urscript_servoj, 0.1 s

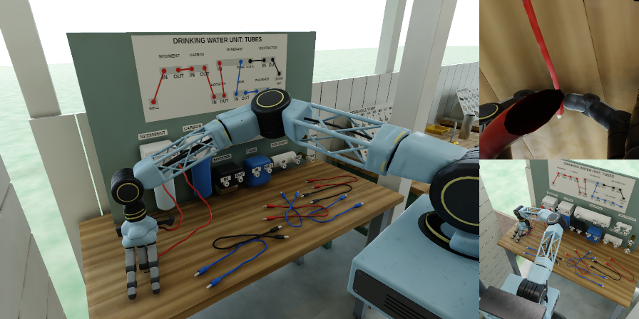R joints -1 80 66 79 -73 73 -76, 702 432 8, -4 -6 -100, -87 50 0, 9, tips 0 -18 157, 30 117 164, 0 14 159, -30 126 155. Torso joints 535. Base. Camera 8 627 636, 71 -58 -39, -64 -76 -3
servoj([-0.0091, 1.4007, 1.1447, 1.3714, -1.2793, 1.2676, -1.3335])
rq_move(239)
set_thumb([0.000, -0.018, 0.157])
set_index([0.030, 0.117, 0.164])
set_middle([0.000, 0.014, 0.159])
set_ring([-0.030, 0.126, 0.155])
set_torso([0.535])
set_base([0.000, 0.000, 0.0000])

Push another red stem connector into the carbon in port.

servoj([-0.0096, 1.4004, 1.1443, 1.3717, -1.2796, 1.2675, -1.3322])
rq_move(255)
set_thumb([0.000, -0.007, 0.151])
set_index([0.030, 0.120, 0.162])
set_middle([0.000, -0.006, 0.148])
set_base([0.000, 0.000, 0.0001])
